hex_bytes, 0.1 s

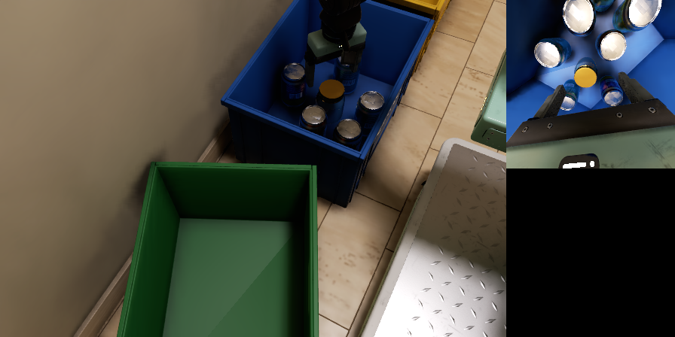R 136 796 711, 0 100 0, -93 0 -36, 98. Camera 987, -4 86 51, 100 5 0

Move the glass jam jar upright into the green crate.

7D07BA8827F18138281BF
